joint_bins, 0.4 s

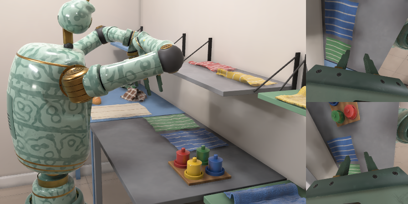R joints 119 28 -87 118 -122 114 146, 431 -76 1067, 24 0 -97, -97 6 -24, 43. L joints 126 33 -94 119 131 -104 25, 440 99 1069, 25 -2 -97, -97 5 -25, 43. Torso joints 273. Base. Camera -149 -1397 1408, 38 89 -26, 92 -39 1

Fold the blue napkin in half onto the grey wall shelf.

135 128 133 136 128 133 133 99 141 129 128 136 132 129 134 99 100 128 128 128
